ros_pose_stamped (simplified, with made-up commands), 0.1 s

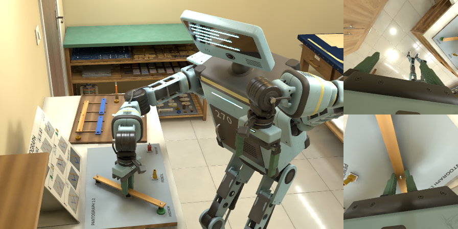R 580 -53 57, 0 0 -100, 95 32 0, 23. L 452 418 389, 0 0 -100, 0 -100 0, 110. Base. Camera 1246 1063 1067, -54 -70 -47, -79 61 1
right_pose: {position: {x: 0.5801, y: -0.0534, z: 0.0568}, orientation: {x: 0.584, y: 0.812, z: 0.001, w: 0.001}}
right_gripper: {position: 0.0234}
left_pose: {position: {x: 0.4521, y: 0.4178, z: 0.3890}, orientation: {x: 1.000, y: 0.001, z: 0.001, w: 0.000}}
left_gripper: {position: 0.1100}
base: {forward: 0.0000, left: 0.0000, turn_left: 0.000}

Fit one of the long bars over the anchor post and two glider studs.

right_pose: {position: {x: 0.5802, y: -0.0530, z: 0.0553}, orientation: {x: 0.583, y: 0.812, z: 0.000, w: 0.000}}
right_gripper: {position: 0.0149}
left_pose: {position: {x: 0.4523, y: 0.4181, z: 0.3888}, orientation: {x: 1.000, y: 0.001, z: 0.001, w: 0.000}}
base: {forward: 0.0000, left: 0.0001, turn_left: 0.000}
